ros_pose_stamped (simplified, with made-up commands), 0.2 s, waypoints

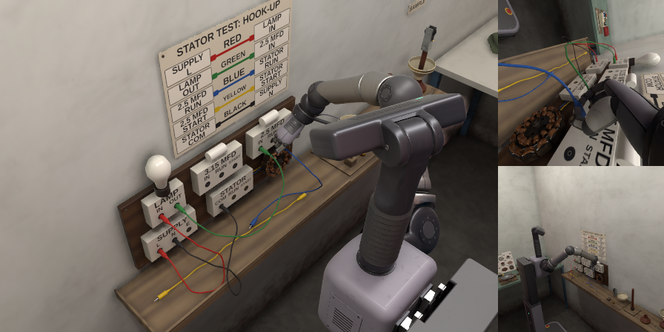R 535 -295 215, 41 -6 -91, -5 99 -9, 1, tips 16 29 90, 16 48 92, 5 38 52, -8 36 47. Base. Camera -167 515 1181, 52 -50 -70, -70 -71 -1
pose: {position: {x: 0.5351, y: -0.2945, z: 0.2155}, orientation: {x: -0.034, y: 0.977, z: -0.039, w: 0.206}}
gripper: {position: 0.0014}
thumb: {thumb_x: 0.0155, thumb_y: 0.0291, thumb_z: 0.0902}
index: {index_x: 0.0155, index_y: 0.0479, index_z: 0.0916}
middle: {middle_x: 0.0052, middle_y: 0.0384, middle_z: 0.0521}
ring: {ring_x: -0.0083, ring_y: 0.0361, ring_z: 0.0467}
base: {forward: 0.0000, left: 0.0000, turn_left: 0.000}

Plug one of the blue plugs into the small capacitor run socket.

pose: {position: {x: 0.5360, y: -0.2942, z: 0.2157}, orientation: {x: -0.035, y: 0.977, z: -0.038, w: 0.209}}
gripper: {position: 0.0000}
thumb: {thumb_x: 0.0155, thumb_y: 0.0361, thumb_z: 0.0872}
index: {index_x: 0.0165, index_y: 0.0409, index_z: 0.0876}
middle: {middle_x: 0.0052, middle_y: 0.0384, middle_z: 0.0520}
ring: {ring_x: -0.0082, ring_y: 0.0359, ring_z: 0.0469}
